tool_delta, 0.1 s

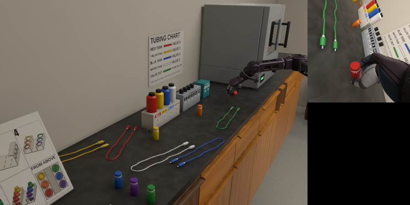R 503 587 1754, -7 95 29, -97 1 -24, 21, tips 14 21 105, 20 55 105, 5 56 105, -9 36 47, -18 35 43. Base. Camera 653, 0 35 94, 100 -1 0

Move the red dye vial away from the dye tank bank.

R488493501504510514485t501519494i499490497m500492496r500500500l501499501 B500500500
